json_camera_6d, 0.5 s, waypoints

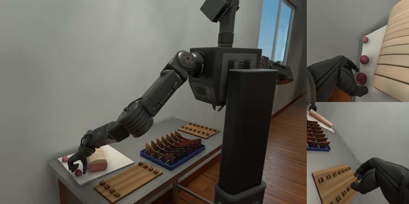R 462 54 1485, -26 92 29, -91 -33 23, 15, tips 13 26 105, 18 54 105, 4 53 105, -11 54 102, -24 55 91. L -350 323 955, -1 97 23, 97 6 -22, 29, tips 13 -11 105, 13 -69 105, 5 -36 62, -8 -33 55, -18 -33 50. Base. Camera 572, 2 -97 -23
{"right": {"position": [0.462, 0.054, 1.485], "rotation": [-0.309, 0.206, -0.929, -0.914, -0.333, 0.231], "gripper": 0.015, "thumb": [0.013, 0.026, 0.105], "index": [0.018, 0.054, 0.105], "middle": [0.004, 0.053, 0.105], "ring": [-0.011, 0.054, 0.102], "little": [-0.024, 0.055, 0.091]}, "left": {"position": [-0.350, 0.323, 0.955], "rotation": [0.227, -0.220, 0.949, 0.974, 0.063, -0.219], "gripper": 0.029, "thumb": [0.013, -0.011, 0.105], "index": [0.013, -0.069, 0.105], "middle": [0.005, -0.036, 0.062], "ring": [-0.008, -0.033, 0.055], "little": [-0.018, -0.033, 0.050]}, "base": [0.000, 0.000, 0.000]}

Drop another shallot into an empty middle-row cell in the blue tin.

{"right": {"position": [0.462, 0.054, 1.485], "rotation": [-0.309, 0.205, -0.929, -0.914, -0.333, 0.231], "gripper": 0.015, "thumb": [0.013, 0.025, 0.105], "index": [0.018, 0.053, 0.105], "middle": [0.004, 0.053, 0.105], "ring": [-0.011, 0.054, 0.102], "little": [-0.024, 0.055, 0.091]}, "left": {"position": [-0.350, 0.325, 0.955], "rotation": [0.228, -0.219, 0.949, 0.974, 0.064, -0.219], "gripper": 0.020, "thumb": [0.013, -0.017, 0.105], "index": [0.013, -0.062, 0.105], "middle": [0.005, -0.036, 0.063], "ring": [-0.008, -0.034, 0.056], "little": [-0.018, -0.033, 0.050]}, "base": [0.000, 0.000, 0.000]}
